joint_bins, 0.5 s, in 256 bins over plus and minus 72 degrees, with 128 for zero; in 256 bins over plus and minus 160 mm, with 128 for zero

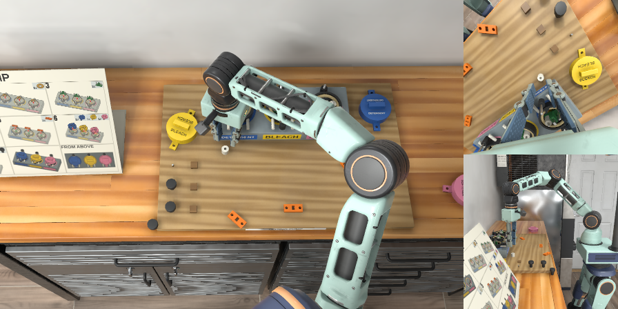R joints 23 45 71 89 -44 77 -104, 516 183 100, 1 -1 -100, 40 92 -1, 30. Torso joints 440. Base. Camera -56 187 1239, 42 -1 -91, -1 -100 1

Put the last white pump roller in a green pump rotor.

129 130 128 133 126 123 124 55 128 128 128 128
